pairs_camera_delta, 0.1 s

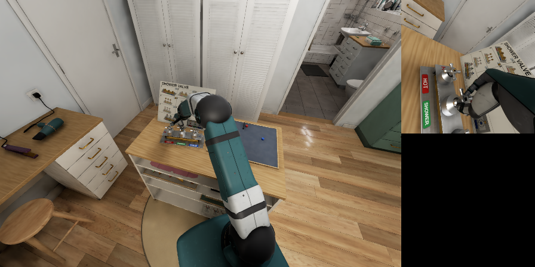R -124 -44 970, 9 67 74, -49 -61 62, 10, tips 16 29 124, 15 64 125, 7 44 66. Base. Head -16 46. Camera 775, 0 -71 -71

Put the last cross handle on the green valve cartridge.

position x=+0 y=+6 z=+5 rotation rx=+0.4 ry=-0.3 rz=-0.8 grip=-10 thumb thumb_x=+1 thumb_y=+6 thumb_z=-1 index index_x=+1 index_y=-6 index_z=-2 middle middle_x=+0 middle_y=+0 middle_z=+0
